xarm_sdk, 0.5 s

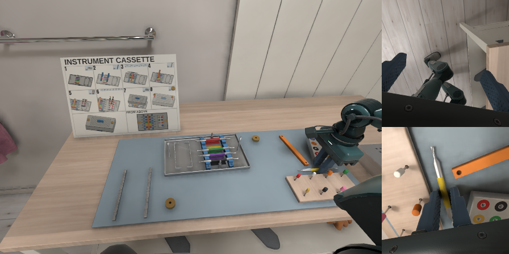R 290 -539 850, 1 0 -100, 96 -29 1, 17. L 287 423 982, 0 1 -100, 79 -62 0, 110. Base. Camera 109 -30 1310, 71 -27 -65, -35 -94 0
right.set_servo_cartesian([290.0, -538.8, 850.4, 179.6, 0.0, 73.1])
right.set_gripper_position(129)
left.set_servo_cartesian([287.1, 423.1, 982.1, -179.9, -0.6, 51.8])
left.set_gripper_position(850)
base.move(0.0, 0.0, 0.0)

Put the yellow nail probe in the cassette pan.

right.set_servo_cartesian([289.9, -538.2, 839.8, 179.7, 0.0, 73.1])
right.set_gripper_position(0)
left.set_servo_cartesian([287.0, 422.9, 981.8, -179.9, -0.6, 51.8])
base.move(-0.1, -0.1, 0.0)
